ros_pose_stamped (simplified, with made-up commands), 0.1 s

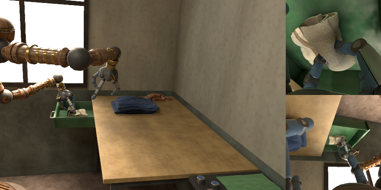R 678 -364 1039, 10 41 -90, -42 84 34, 112, tips 0 -66 179, 144 0 159, 0 66 179, -146 0 158. L 764 155 737, 26 -20 -94, -93 22 -31, 8, tips 0 13 179, 116 0 177, 9 -14 179, -116 0 177. Base. Camera -463 -1674 1484, 73 63 -26, 66 -75 7
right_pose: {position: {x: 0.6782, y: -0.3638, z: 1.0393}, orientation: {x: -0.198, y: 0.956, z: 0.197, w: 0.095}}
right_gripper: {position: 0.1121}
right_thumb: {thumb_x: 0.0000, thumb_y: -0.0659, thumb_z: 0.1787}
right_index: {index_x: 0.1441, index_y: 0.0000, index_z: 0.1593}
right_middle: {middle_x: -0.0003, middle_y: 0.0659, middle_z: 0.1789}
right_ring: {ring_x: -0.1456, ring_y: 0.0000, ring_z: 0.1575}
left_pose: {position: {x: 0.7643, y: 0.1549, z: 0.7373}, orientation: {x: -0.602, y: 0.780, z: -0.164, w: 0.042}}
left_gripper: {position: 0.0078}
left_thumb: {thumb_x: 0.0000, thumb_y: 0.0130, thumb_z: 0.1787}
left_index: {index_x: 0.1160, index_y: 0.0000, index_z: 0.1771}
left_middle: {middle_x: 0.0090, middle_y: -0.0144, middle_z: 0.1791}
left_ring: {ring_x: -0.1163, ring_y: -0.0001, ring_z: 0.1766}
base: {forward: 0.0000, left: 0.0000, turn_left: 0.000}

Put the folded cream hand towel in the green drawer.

right_pose: {position: {x: 0.6784, y: -0.3638, z: 1.0391}, orientation: {x: -0.198, y: 0.956, z: 0.196, w: 0.095}}
right_gripper: {position: 0.1123}
right_thumb: {thumb_x: 0.0000, thumb_y: -0.0656, thumb_z: 0.1787}
right_index: {index_x: 0.1466, index_y: 0.0000, index_z: 0.1569}
right_middle: {middle_x: -0.0003, middle_y: 0.0662, middle_z: 0.1790}
left_pose: {position: {x: 0.7692, y: 0.1509, z: 0.7358}, orientation: {x: -0.600, y: 0.777, z: -0.185, w: 0.049}}
left_gripper: {position: 0.0000}
left_thumb: {thumb_x: 0.0000, thumb_y: 0.0071, thumb_z: 0.1757}
left_index: {index_x: 0.1170, index_y: 0.0000, index_z: 0.1761}
left_middle: {middle_x: 0.0000, middle_y: -0.0043, middle_z: 0.1741}
left_ring: {ring_x: -0.1173, ring_y: -0.0001, ring_z: 0.1766}
